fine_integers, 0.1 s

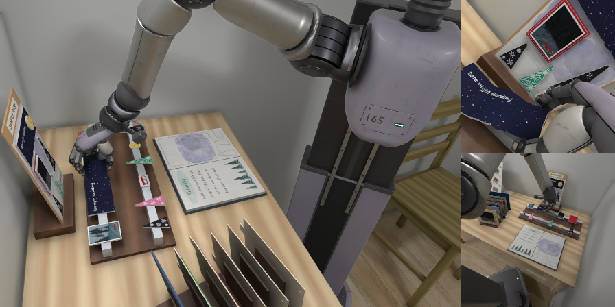R 268 -567 76, 0 0 -100, 64 -77 0, 38, tips 13 14 104, 20 64 105, 5 65 105, -9 34 54. Base. Camera 764 -127 623, -77 -20 -61, -33 94 11
26833,-56706,7630,29562,10620,-24,3811,1261,1353,10447,1963,6380,10518,516,6469,10523,-857,3354,5425,0,0,0

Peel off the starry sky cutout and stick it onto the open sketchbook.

26723,-56660,8351,29567,10621,-25,3636,1270,1422,10443,1942,6336,10485,517,6518,10554,-858,3345,5424,2,-4,0
